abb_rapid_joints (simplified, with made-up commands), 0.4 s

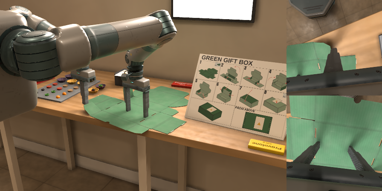R joints 94 10 -124 80 -79 58 -114, 648 -39 15, 0 0 -100, 1 100 0, 99. L joints 92 39 -114 112 82 -69 75, 538 196 43, 0 1 -100, 0 100 1, 0. Torso joints 781. Base. Camera -348 -951 633, 70 61 -37, 65 -76 -3
T_ROB_R: MoveAbsJ [93.9,10.4,-123.8,80.2,-79.3,58.2,-113.9], v10, fine, tool0;
T_ROB_R: g_MoveTo 99.2;
T_ROB_L: MoveAbsJ [91.9,38.6,-114.5,112.4,81.8,-68.6,75.1], v10, fine, tool0;
T_ROB_L: g_MoveTo 0.0;
Set_torso [781.0];
Set_base [0.0,0.0,0.0];

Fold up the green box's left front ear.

T_ROB_R: MoveAbsJ [93.6,10.0,-124.3,79.6,-78.9,57.9,-114.3], v20, fine, tool0;
T_ROB_R: g_MoveTo 100.0;
T_ROB_L: MoveAbsJ [93.4,33.2,-112.4,112.0,85.0,-69.1,79.0], v150, fine, tool0;
Set_torso [776.7];
Set_base [0.0,-0.1,0.0];
